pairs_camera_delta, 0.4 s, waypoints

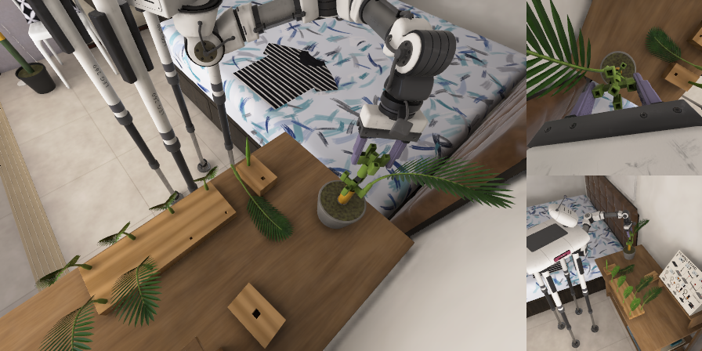R 244 -35 541, -5 72 70, -99 -11 4, 65. Base. Camera 754, 2 -52 -85

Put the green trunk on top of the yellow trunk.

position x=+0 y=+5 z=+9 grip=-10 | base forward=+0 left=+0 turn_left=+0.0
